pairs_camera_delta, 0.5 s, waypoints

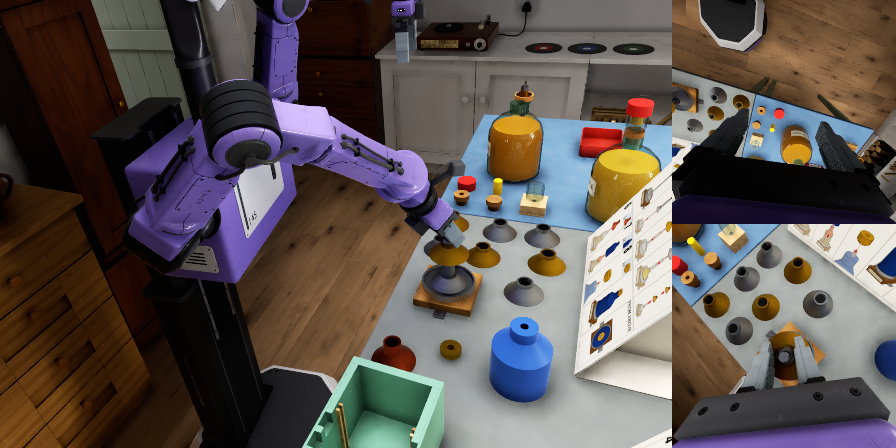R 227 22 1042, 56 50 66, 50 43 -75, 30. L 175 -427 1296, 11 82 55, 29 -56 78, 94. Base. Camera 768, -11 -83 -55

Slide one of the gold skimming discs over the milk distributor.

R: position x=+7 y=+57 z=+38 grip=-10 | base forward=+0 left=+0 turn_left=+0.0
